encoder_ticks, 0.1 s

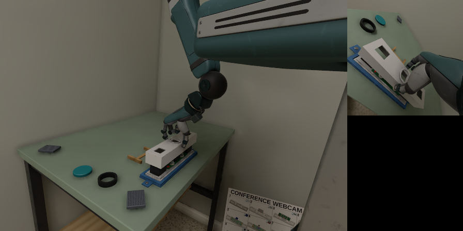R joints -11 71 142 -70 -19, 343 57 888, 8 -19 -98, 90 44 -1, 32, tips 16 17 124, 15 84 125, 6 45 63. Torso joints 855. Base. Camera -107 387 1133, 79 -55 -26, -55 -83 8
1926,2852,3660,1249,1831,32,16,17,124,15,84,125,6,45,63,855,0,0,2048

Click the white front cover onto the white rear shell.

1925,2894,3626,1241,1831,17,16,35,121,16,65,123,6,45,63,856,0,0,2048
